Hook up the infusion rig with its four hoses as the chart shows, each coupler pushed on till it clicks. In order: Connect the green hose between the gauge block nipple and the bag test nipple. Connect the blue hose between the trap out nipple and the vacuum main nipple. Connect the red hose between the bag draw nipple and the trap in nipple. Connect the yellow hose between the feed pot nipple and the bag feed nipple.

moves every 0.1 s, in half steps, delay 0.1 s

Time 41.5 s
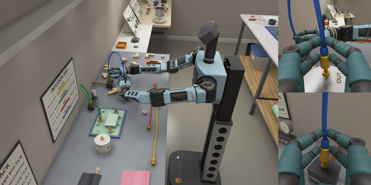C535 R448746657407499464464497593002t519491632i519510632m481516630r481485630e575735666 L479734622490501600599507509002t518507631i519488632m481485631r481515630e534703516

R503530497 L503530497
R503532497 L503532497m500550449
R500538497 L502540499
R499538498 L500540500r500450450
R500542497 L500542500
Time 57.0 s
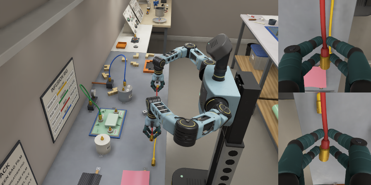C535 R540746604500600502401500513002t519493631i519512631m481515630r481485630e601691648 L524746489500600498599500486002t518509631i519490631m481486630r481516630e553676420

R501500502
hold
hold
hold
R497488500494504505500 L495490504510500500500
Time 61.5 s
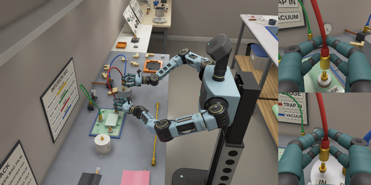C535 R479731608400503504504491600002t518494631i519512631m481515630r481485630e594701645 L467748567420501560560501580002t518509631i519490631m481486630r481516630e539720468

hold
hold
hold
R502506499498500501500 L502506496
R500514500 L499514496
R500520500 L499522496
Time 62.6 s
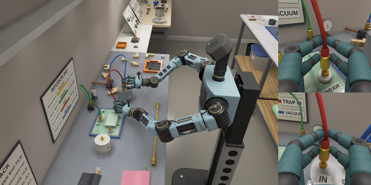C535 R478736608400503504504492600002t518494631i519512631m481515630r481485630e592704645 L466753567420500560560501580002t518509631i519490631m481486630r481516630e541723470

R503532497 L503532497
R500538497 L503538497
R500540497r500550451 L502538499
R499542498 L500540497
R499540498499500496500 L499534498
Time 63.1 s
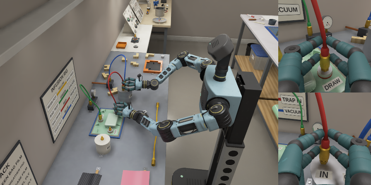C535 R479739608400500504504491600002t518494631i519512631m481515630r481485630e591706643 L467758566420498560560502580002t518509631i519490631m481486630r481516630e543725473

hold
R499532498 L500530497
R499528498 L500526497
R499518498e501494502 L500516497
R499506498 L502506499
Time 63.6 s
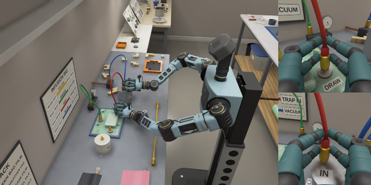C535 R479740608400499505505491599002t519494631i519512631m481515630r481485630e590707643 L467758567420498560560502580002t518509631i519490631m481486630r481516630e543726474

R499500498 L502500499
R499496498 L500496497
R500496497 L503494497
hold
L503496497
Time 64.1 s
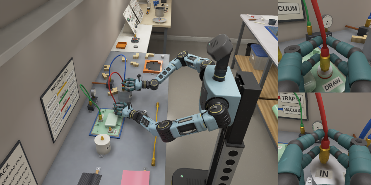C535 R479740608400502504504491600002t518494631i519512631m481515630r481485630e591705644 L466757567420500560560501580002t518509631i519490631m481486630r481516630e542725472

hold
hold
hold
Rt500536470i500451452m500452456r500547457 Lt500464471i500548451m500548456r500452457
Rt500517488i500469479m500469481r500530482 Lt500482488i500530479m500531481r500469481
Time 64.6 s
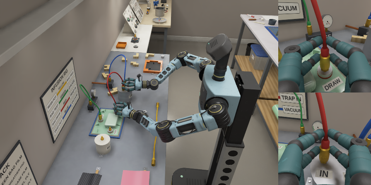C535 R479740608400502504504491600002t518494631i519512631m481515630r481485630e591705644 L466757567420500560560501580002t518509631i519490631m481486630r481516630e542725471

Rt500490498i500501497m500499498r500501498 Lt500508498i500497497m500500498r500498498
Rt500480500i500515500m500512501r500488501 Lt500518500i500482500m500488501r500511501
Rt500478501i500519501m500514501r500487501 Lt500520501i500479501m500486501r500512501
Rt500485501i500518501m500514501r500487501 Lt500514501i500482501m500486501r500512501
Rt500495500i500507500m500506500r500495500 Lt500504500i500493500m500494500r500505500
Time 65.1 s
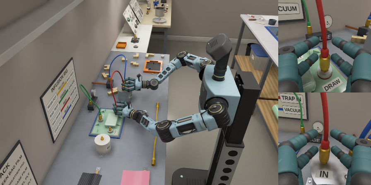C535 R478740608400502504504492600028t518477631i519521630m481523631r481477631e591705644 L467757567420500560560501580028t518524631i519479631m481478631r481523631e542724471

Rt500501500i500501500m500501500 Li500499500m500499500r500501500
Rm500498500r500502500 Lr500499500
hold
Li500501500m500501500
hold
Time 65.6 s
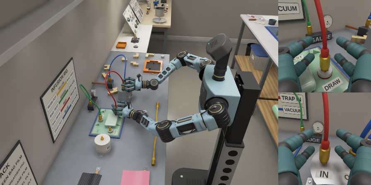C535 R478740608400502504504492600039t518473631i519528631m481528631r481472631e591705644 L467757567420500560560501580039t518528631i519472631m481472631r481528631e542724471

hold
hold
R519494498 L515494487
R536488496 L531488475500502500500
R553482498502492496500 L552482453499508496500
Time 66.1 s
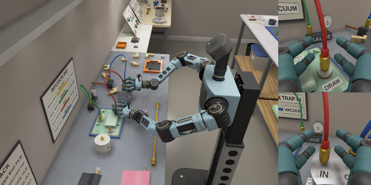C535 R479740608400502504504492600038t518473631i519528631m481527631r481473631e591705644 L467757566420500560560501580039t518528631i519473631m481473631r481527631e542724471

R558476499501484492500 L564480432495514491500
R551476499501472486500 L562480421493524485500
R538478500503464482500 L557484417489532480500
R527482501505460478500 L548486419487536477500
R521486504508458475500 L542490422484538477500
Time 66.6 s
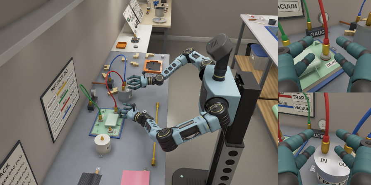C535 R489736608401509491490491599038t518473631i519528631m481527631r481473631e604700649 L478754554428509568569500573039t518528631i519473631m481473631r481527631e541719450

R521488504509458477500 L539490421482538478500
R521488501511458476500 L538490423479538478500
R522490498512458477500 L538492420478538479500
R523490497514458476500 L536492421476538481500
R525494495517460476500 L536494421475538482500
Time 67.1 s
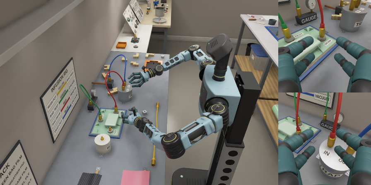C535 R493734608409526466463489592038t518473631i519528631m481527631r481473631e612696650 L486753540448526581584496555039t518528631i519473631m481473631r481527631e545706430

R527496496519462476500 L536492421473536483500
R529498494519462476500 L538492420470536486500
R531500493522462477500 L537492418469534487500
R532502489523462478500 L538494417468534490500
R534504488526464478500 L538496417468534490500
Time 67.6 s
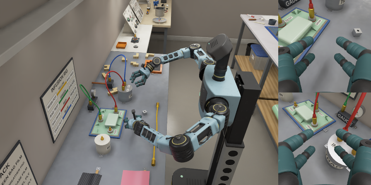C535 R498734607428545447436487576038t518473631i519528631m481527631r481473631e612693650 L494752524474547584594494533039t518528631i519473631m481473631r481527631e552698419

R538506487528464480500 L540496416467532491500
R541508484529466479500 L540494416464530494500
R544510482530466480500 L541494415463530496500
R549512481533468481500 L543496413462528498500
R552516478534470482500 L543496410460526499500
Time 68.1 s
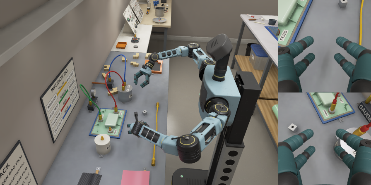C535 R507736604454567442415486551038t518473631i519528631m481527631r481473631e608692650 L503751505497568573599494510039t518528631i519473631m481473631r481527631e558692413

R555520476536472484500 L543498410459524500500
R558524473539474484500 L546498411458522503500e530476480
R562526472540476483500 L546500411457520504500
R564530471542480481500 L547502412455516506500
R566532470543482483500 L547504415454512507500
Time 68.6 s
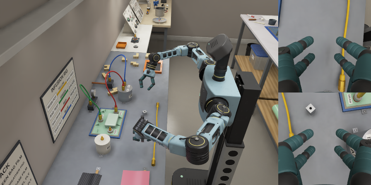C535 R518740599472584453406486531038t518473631i519528631m481527631r481473631e606690649 L511751488506584554600496496039t518528631i519473631m481473631r481527631e565687407

R567536465543484483500e470486491 L545506419452510508500
R569540464543488483500 L543508420452508508500
R566542464543492480500 L540510426451504509500
R561542468542494479500 L536512434452502508500
R550538472536496481500 L529512447458500509500
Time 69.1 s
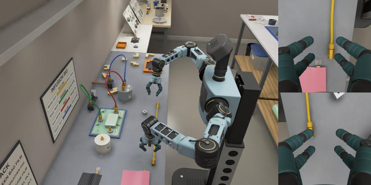C535 R533749592489598482402492516038t518473631i519528631m481527631r481473631e600688648 L522753468503598520599499488039t518528631i519473631m481473631r481527631e573687403

R538530480529498484500 L521512462465500505500
R523518487 L513508479
hold
R506502498503500497500
hold
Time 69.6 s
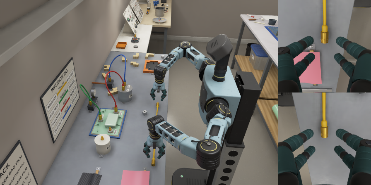C535 R541755589499600501401499513038t518473631i519528631m481527631r481473631e591687645 L526755460500600499599500488039t518528631i519473631m481473631r481527631e574688402

hold
hold
hold
hold
R503500503 L501500502
hold
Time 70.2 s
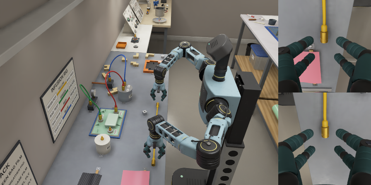C535 R541755588500600502401500513038t518473631i519528631m481527631r481473631e590687644 L526755460500600499599500488039t518528631i519473631m481473631r481527631e574688402

hold
R501500502
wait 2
R501516494 L504516507
R500534490500498500500 L505534516498498501500
R497554484 L505554525
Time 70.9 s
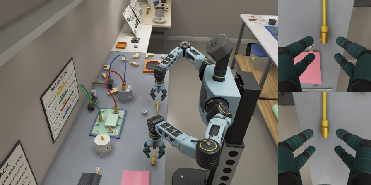C535 R541756589500600502401500513038t518473631i519528631m481527631r481473631e591687644 L526756461500600499599500488039t518528631i519473631m481473631r481527631e573688403

R495564481500496500500 L503564529
R498566481e470516486 L502564524
R499558486e474514487 L504558517
R501544492e481508490 L505544512
R502530493e486506493 L505530506
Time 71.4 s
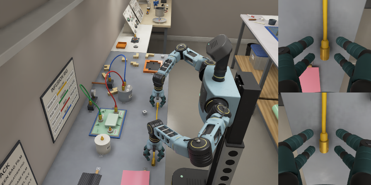C535 R540769585500600502401500511038t518473631i519528631m481527631r481473631e585691642 L526768466500600497599500489039t518528631i519473631m481473631r481527631e566689406

Re493508498
Le498508501
hold
R503500500 L503500500
hold
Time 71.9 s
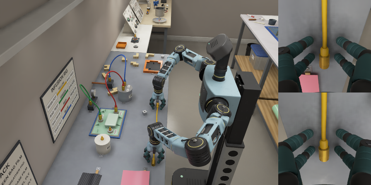C535 R540773584500600502401500511038t518473631i519528631m481527631r481473631e583692641 L526772466500600498599500489039t518528631i519473631m481473631r481527631e565690407

hold
Rt500505500i500496500m500495500r500505500 Lt500496500i500505500m500505500r500495500
hold
Rt500505500i500496500m500495500 Lt500496500i500505500m500505500r500495500
Rt500505500i500496500m500495500r500505500 Lt500496500i500505500m500505500r500495500
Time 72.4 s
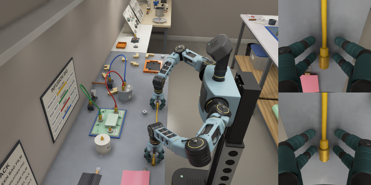C535 R540773584500600502401500511031t518477631i519525631m481524631r481477631e583692641 L526772466499600498599500489032t518524631i519477631m481476631r481524631e565690407

Rt500505500i500496500m500495500r500504500 Lt500496500i500505500m500505500r500495500
Rt500505500i500496500m500495500r500505500 Lt500496500i500505500m500505500r500495500
Rt500505500i500496500m500495500r500504500 Lt500496500i500505500m500505500r500495500
Rt500505500i500496500m500495500r500504500 Lt500496500i500505500m500505500r500495500
Rt500505500i500496500m500499500r500499500 Lt500496500i500505500m500501500r500499500
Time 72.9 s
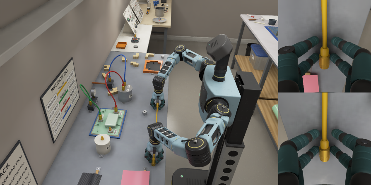C535 R540773584500600502401500511020t518484631i519520631m481518631r481482631e584692641 L526772466499600498599500489020t518519631i519483631m481482631r481518631e565690407

Rt500505500i500496500m500501500 Lt500496500i500505500m500500499
Rt500505500i500496501m500501500 Lt500496500i500505500m500500499r500500499
Rt500505500i500496501 Lt500496500i500505500
Rt500505500i500496500 Lt500496500i500505500
Rt500505500i500494500 Lt500496500i500505500
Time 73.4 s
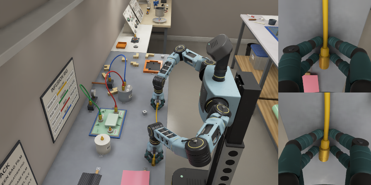C535 R540773584500600502401500511007t518491631i519514631m481518631r481481631e583692641 L526772466499600498599500489007t518513631i519489631m481482631r481518631e565690407

Rt500506500 Lt500496500i500505500
Rt500506499i500493499 Lt500495500i500506500
Rt500510495i500486494m500488495r500512496 Lt500494499i500507499
Rt500526483i500462475m500463479r500536480 Lt500490496i500515493m500512496r500488496
Rt500537469i500449451m500450457r500549459 Lt500474484i500537473m500536480r500464480
